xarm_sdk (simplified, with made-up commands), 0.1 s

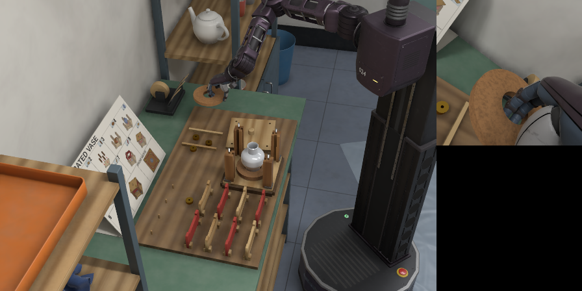R 450 -429 191, 3 -5 -100, 56 -83 5, 34, tips 11 14 104, 20 60 105, 5 60 105, -9 36 47, -18 35 43. Base. Camera 1241 1072 1468, -34 -66 -67, -87 49 -4
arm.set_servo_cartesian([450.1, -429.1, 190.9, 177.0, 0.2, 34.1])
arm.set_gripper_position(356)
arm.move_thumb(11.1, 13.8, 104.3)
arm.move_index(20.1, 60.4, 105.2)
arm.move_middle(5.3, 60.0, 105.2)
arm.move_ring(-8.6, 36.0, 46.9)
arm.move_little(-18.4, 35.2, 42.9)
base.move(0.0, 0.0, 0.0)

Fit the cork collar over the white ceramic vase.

arm.set_servo_cartesian([444.9, -371.8, 205.7, 174.4, 0.3, 53.6])
arm.set_gripper_position(198)
arm.move_thumb(12.9, 27.2, 102.4)
arm.move_index(19.6, 54.4, 104.1)
arm.move_middle(5.0, 54.9, 103.8)
arm.move_ring(-8.9, 35.3, 47.5)
arm.move_little(-18.1, 35.2, 43.0)
base.move(0.1, 0.1, 0.0)
